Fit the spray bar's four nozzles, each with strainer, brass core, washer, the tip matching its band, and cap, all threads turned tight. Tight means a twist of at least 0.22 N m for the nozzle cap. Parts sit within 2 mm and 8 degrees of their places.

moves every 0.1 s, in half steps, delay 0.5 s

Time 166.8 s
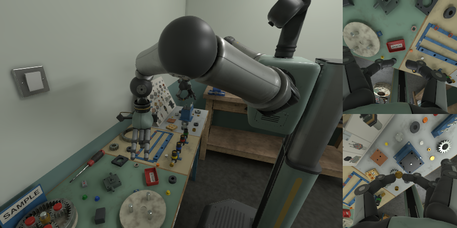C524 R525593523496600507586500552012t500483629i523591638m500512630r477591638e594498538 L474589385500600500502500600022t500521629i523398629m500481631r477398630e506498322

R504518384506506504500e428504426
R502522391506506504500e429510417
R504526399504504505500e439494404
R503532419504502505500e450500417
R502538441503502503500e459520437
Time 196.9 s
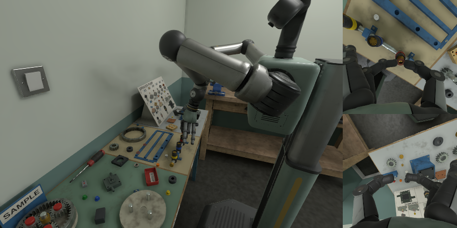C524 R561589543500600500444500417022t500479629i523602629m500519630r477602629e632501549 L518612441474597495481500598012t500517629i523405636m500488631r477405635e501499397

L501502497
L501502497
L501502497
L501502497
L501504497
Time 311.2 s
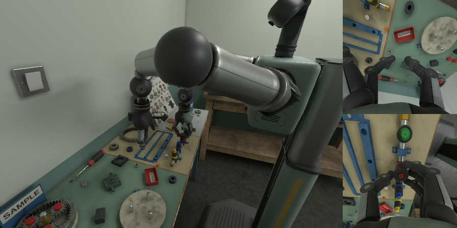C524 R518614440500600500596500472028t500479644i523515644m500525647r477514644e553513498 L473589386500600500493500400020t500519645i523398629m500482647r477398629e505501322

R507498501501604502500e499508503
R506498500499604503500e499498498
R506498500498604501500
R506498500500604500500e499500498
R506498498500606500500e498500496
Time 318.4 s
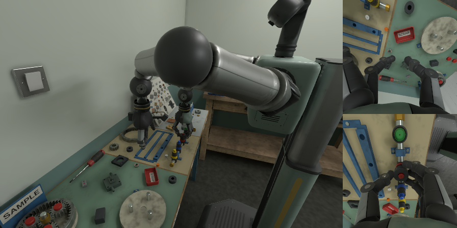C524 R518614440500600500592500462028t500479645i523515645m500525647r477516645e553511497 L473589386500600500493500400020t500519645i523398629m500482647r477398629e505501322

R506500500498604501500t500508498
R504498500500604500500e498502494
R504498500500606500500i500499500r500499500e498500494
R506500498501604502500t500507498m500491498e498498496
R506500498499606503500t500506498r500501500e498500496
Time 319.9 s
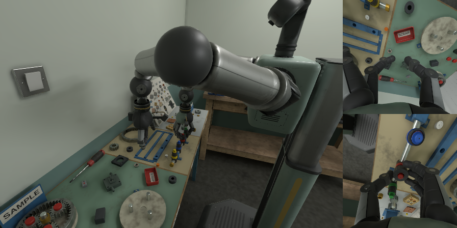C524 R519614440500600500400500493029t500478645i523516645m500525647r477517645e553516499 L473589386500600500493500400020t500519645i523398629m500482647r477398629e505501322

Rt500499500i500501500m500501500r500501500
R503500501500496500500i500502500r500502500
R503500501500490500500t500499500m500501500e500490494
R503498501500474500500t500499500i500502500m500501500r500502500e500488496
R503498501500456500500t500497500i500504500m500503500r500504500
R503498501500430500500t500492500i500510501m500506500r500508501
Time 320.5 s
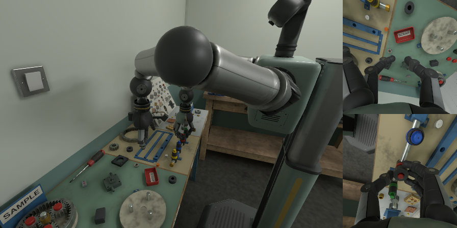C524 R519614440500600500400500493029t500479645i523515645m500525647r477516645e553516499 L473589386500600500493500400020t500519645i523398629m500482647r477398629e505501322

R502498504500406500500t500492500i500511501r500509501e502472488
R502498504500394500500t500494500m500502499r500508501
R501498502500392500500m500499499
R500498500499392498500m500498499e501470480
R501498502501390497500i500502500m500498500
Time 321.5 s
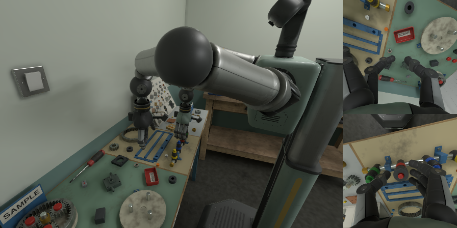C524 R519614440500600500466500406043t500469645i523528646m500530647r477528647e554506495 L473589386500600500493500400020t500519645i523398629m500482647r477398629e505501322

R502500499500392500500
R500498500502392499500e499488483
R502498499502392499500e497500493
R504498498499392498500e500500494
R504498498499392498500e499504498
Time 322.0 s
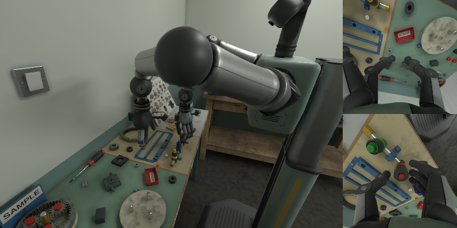C524 R518614440500600500563500422042t500469645i523529646m500529647r477529647e555498490 L473589386500600500493500400020t500519645i523398629m500482647r477398629e505501322

R504498498500394500500e499502498
R504498498500394500500e497504497
R504498500500390500500e497504499
R504500500500392500500e498500496
R504500500500392500500e499502498
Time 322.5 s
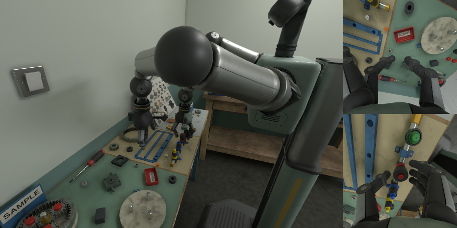C524 R518614440501600500599500514042t500469645i523529646m500529647r477529647e555494486 L473589386500600500493500400020t500519645i523398629m500482647r477398629e505501322

R504498500500392500500e498502496
R504498500501392497500e499502498
R505498502502394499500e497504499
R505498502500406500500e498504501
R503498501499422498500
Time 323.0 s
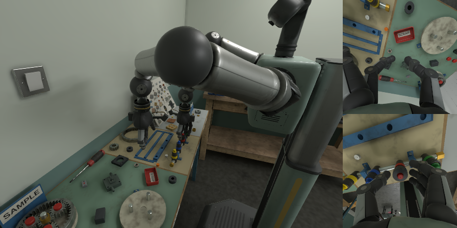C524 R518614439500600500540500592042t500469645i523529646m500529647r477529647e555494486 L473589386500600500493500400020t500519645i523398629m500482647r477398629e505501322

R503498501499444498500
R503498501500466500500
R504498500500484500500
R503498501500494500500
hold
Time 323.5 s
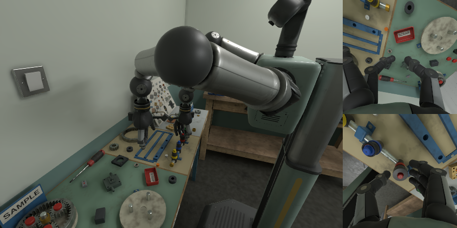C524 R519614440500600500447500585042t500469645i523529646m500529647r477529647e555494486 L473589386500600500493500400020t500519645i523398629m500482647r477398629e505501322

hold
Rt500502500i500499500m500498500r500498500
Rt500506500i500495500m500495500r500495500
R504500500501504502500t500509500i500492500m500491500r500491500
R504500500501508502500t500511500i500489500m500489500r500489500
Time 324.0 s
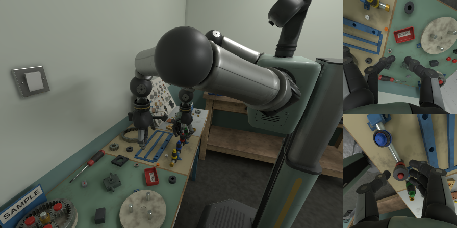C524 R519614440501600500424500565042t500469645i523529646m500529647r477529647e556492484 L473589386500600500493500400020t500519645i523398629m500482647r477398629e505501322

R503498501500516500500t500503499i500499500m500499500r500499500
R503498501498528501500t500507497i500499499m500496498r500499499
R502498499498550501500t500514494i500497498m500492497r500497498
R502498499500572500500t500513495i500496498
R500498500500590500500t500508498i500497499r500497499
R499498503501600502500t500506498i500499500r500499500
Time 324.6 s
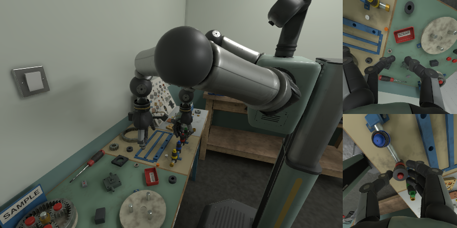C524 R519614440500600501427500568030t500476645i523521646m500524648r477520647e556493484 L473589386500600500493500400020t500519645i523398629m500482647r477398629e505501322

R499498503501608502500
R501498502499608503500t500509497i500499500m500490498r500499500
R501498502499610503500t500511497i500498500r500498500
R501498502500608500500t500513495i500497499m500488497r500497499
R502498504500608500500t500515494i500496499m500487496r500496499e496530510
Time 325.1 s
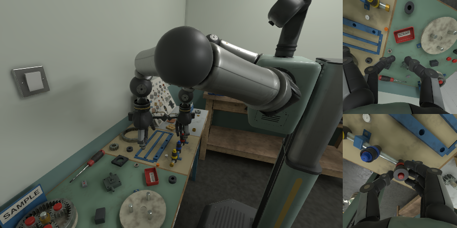C524 R519614439501600500481500598028t500479644i523518645m500525647r477517645e555497489 L473589386500600500493500400020t500519645i523398629m500482647r477398629e505501322

R502498504501610502500t500517494i500496499m500486496r500496499
R502498504501608502500t500518493i500496499m500485495r500496499
R504498505499608503500t500518493i500496499m500483495r500496499
R506498504499606503500t500518493m500482495e501504502
R506498504500608500500i500497499m500481494
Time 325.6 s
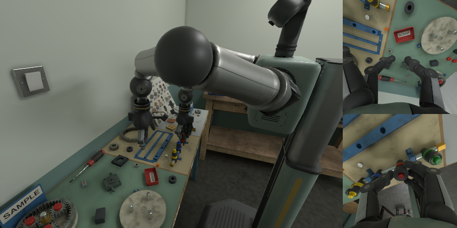C524 R518614439501600500574500568028t500479644i523516644m500524647r477515645e553507494 L473589386500600500493500400020t500519645i523398629m500482647r477398629e505501322

R508498503500610500500i500498500e500496500
R508498503499606503500e500498500
R507498501501588502500
R507498501500572500500e500492494
R506498500500554500500
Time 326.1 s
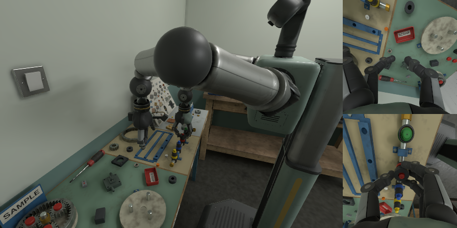C524 R517614440500600500596500473027t500481644i523512643m500525647r477511644e553513498 L473589386500600500493500400020t500519645i523398629m500482647r477398629e505501322

R506498500501540502500t500518493i500498499m500479494r500498500
R506498500498534501500
R506498498498534501500
R506498498500534500500e498502494
R506498498500534500500e499490492
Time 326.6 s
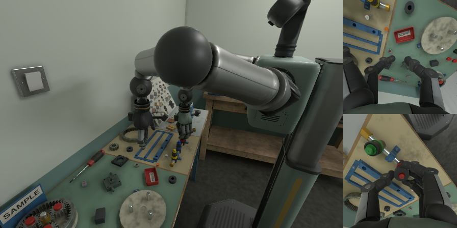C524 R518614441500600500544500410027t500481644i523512644m500526647r477510643e553512498 L473589386500600500493500400020t500519645i523398629m500482647r477398629e505501322

R506498498501534502500e500488494
R506498498501534502500
R506498498500534500500
R506498498500534500500
R506498498500534500500e498502496
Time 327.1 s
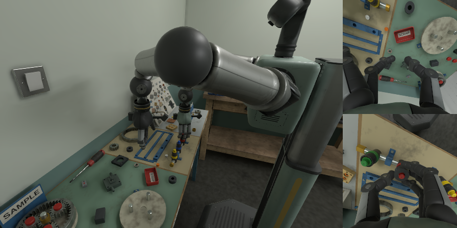C524 R518614441500600500512500401027t500481644i523511644m500526647r477509644e554514499 L473589386500600500493500400020t500519645i523398629m500482647r477398629e505501322

R506498498500532500500e500490494
R504498498500526500500
R504498498500518500500e499490492
R504498498500512500500
R503498497500512500500
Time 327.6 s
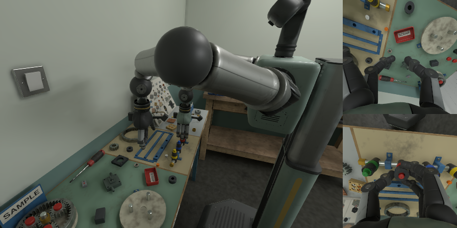C524 R518614441500600500479500402027t500481644i523511643m500526647r477509644e553514499 L473589386500600500493500400020t500519645i523398629m500482647r477398629e505501321

R503498497500512500500
R503498497501512502500
R503498497501512502500
R503498501500500500500
hold
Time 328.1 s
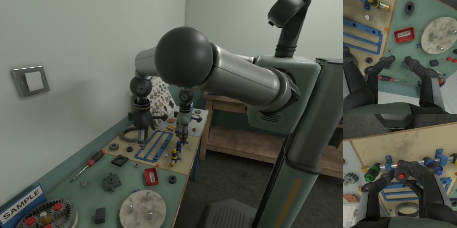C524 R519614441500600500461500408027t500481644i523510643m500526647r477509644e554511498 L473589386500600500493500400020t500519645i523398629m500482647r477398629e505502321

hold
hold
hold
Rt500516494m500478493r500499499
R502498499500508500500
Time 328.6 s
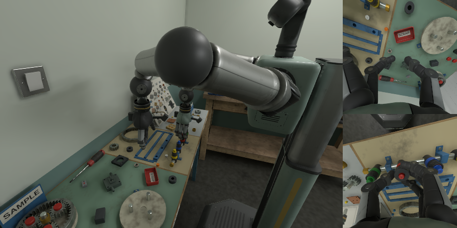C524 R519614441500600500456500410027t500481644i523510643m500526647r477509644e554512498 L473589386500600500493500400020t500519645i523398629m500482647r477398629e505502321

R502498499500516500500
R502498499501518502500
R502498499501518502500
R502498499500512500500
hold
Ri500501501
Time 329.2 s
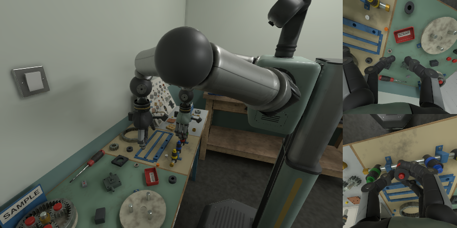C524 R519614441500600500453500412027t500481644i523510643m500526647r477509643e554512498 L473589386500600500493500400020t500519645i523398629m500482647r477398629e505502321

hold
Rt500512495m500483495
Rt500504499i500500499m500494499
Rt500499500m500501500r500501500
hold
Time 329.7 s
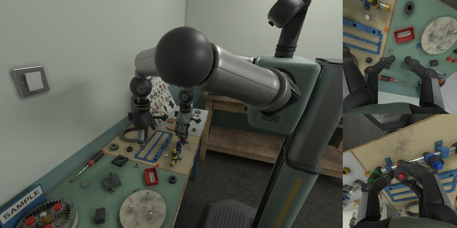C524 R519614441500600500445500416027t500481644i523510643m500526647r477509643e553513498 L473589386500600500493500400020t500519645i523398629m500482647r477398629e505502322

Ri500501500m500501500r500502500
Rt500500499i500502500r500502500
Rt500498500i500504501m500503500r500504501
Rt500493500i500513502m500507499r500511502
Rt500489500i500518503m500507499r500515503
Rt500491500i500514502m500504499r500515502
Rt500495500i500508502m500500499r500510502
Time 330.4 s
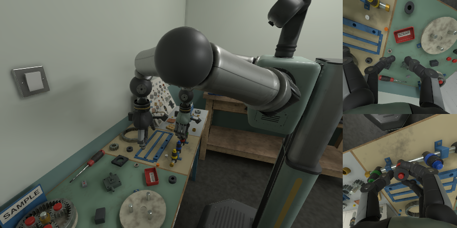C524 R519614441500600500445500416031t500478645i523510643m500528648r477510643e553513498 L473589386500600500493500400020t500519645i523398629m500482647r477398629e505502321

Rt500499500i500503501m500498500r500506501
Rm500497500
Ri500501500m500497500
Rm500497500
hold
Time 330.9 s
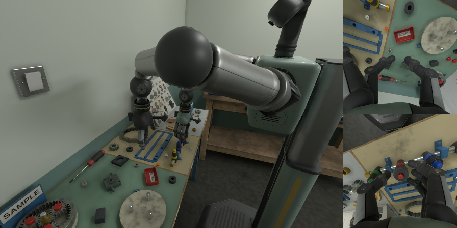C524 R519614441500600500445500417047t500469645i523527646m500534647r477525646e553513498 L473589386500600500493500400020t500519645i523398629m500482647r477398629e505502322

hold
R503478501t500499500i500501500r500501500
R504456505500502500500e509460501
R504446526500508500500e520440511
R507448553500516500500r500501500e529452533
R507458586500522500500e540472561
R507466612500528500500e549484577
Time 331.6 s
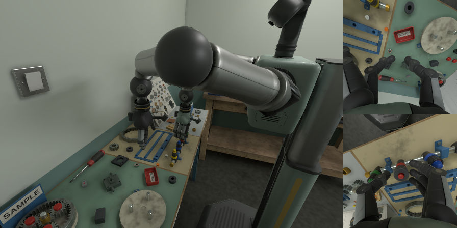C524 R519614441500600500445500417043t500469645i523529646m500530646r477528646e553513498 L473589386500600500493500400020t500519645i523398629m500482647r477398629e505501322

R509472622500530500500e556486578
R510474619500530500500e560474566
R509472620500530500500e561468553
R510472617500528500500e559476549
R509472622500530500500
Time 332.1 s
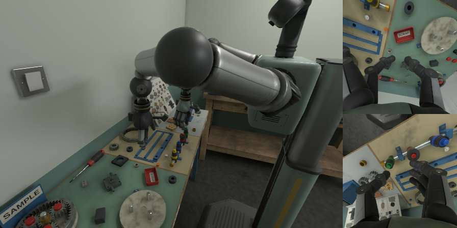C524 R519601455500600501434500425043t500468645i523530646m500529646r477530646e560502506 L473589386500600500493500400020t500519645i523398629m500482647r477398629e505502322

R509474622500530500500
R508476624502530499500
R507478622502530499500
R509486620500530500500e536500524
R509492622500530500500
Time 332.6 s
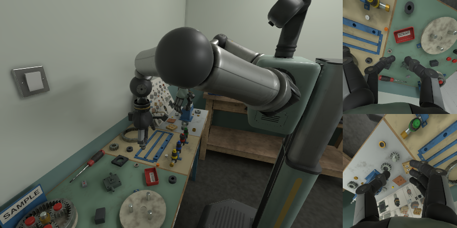C524 R521594488500600500416500446043t500468645i523530646m500529646r477530646e577495525 L473589386500600500493500400020t500519645i523398629m500482647r477398629e505502321

R508506618501528502500
R508522618503528501500
R507542612502530499500
R506562599500530500500
R507584579501528502500
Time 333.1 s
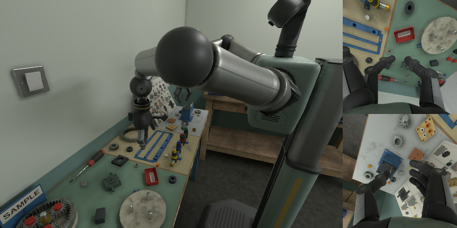C524 R523589522500600499404500473043t500468645i523530646m500529646r477530646e591495536 L473589386500600500493500400020t500519645i523398629m500482647r477398629e505502321

R504596557503528501500
R503594533503526501500
R502580514501520502500
R502556504501514502500
R502532499501508502500
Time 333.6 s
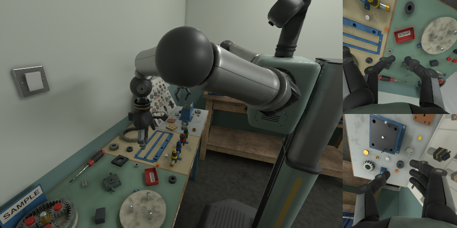C524 R524600552500600499400500500043t500468645i523530646m500529646r477530646e594504541 L473589386500600500493500400020t500519645i523398629m500482647r477398629e505502321

R502514499
hold
hold
hold
hold
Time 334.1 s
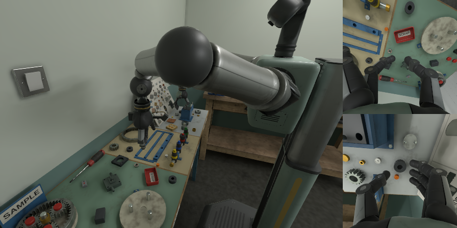C524 R524622559500600500402500519043t500468645i523530646m500529646r477530646e591518542 L473589386500600500493500400020t500519645i523398629m500482647r477398629e505502321

hold
hold
R501498497
hold
R503498497
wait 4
